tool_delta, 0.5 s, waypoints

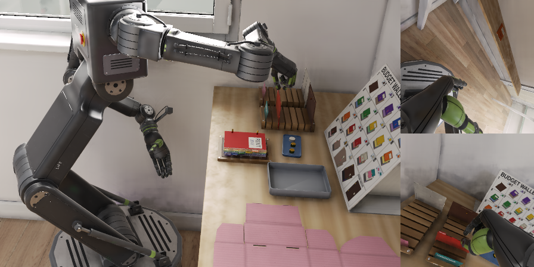R 300 696 1505, 2 98 18, 99 0 -15, 0, tips 15 36 124, 16 57 126, 6 44 74, -10 41 66, -21 39 59. L -112 1008 1490, 2 8 -100, -54 -84 -7, 96, tips 15 12 123, 21 -106 124, 4 -106 125, -13 -107 122, -28 -104 102. Base. Camera 1616, 2 51 86, 100 -3 0

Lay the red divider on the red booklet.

R492498535500500500501t500500500i500500500m500500499r500500500l500500499 B500500500
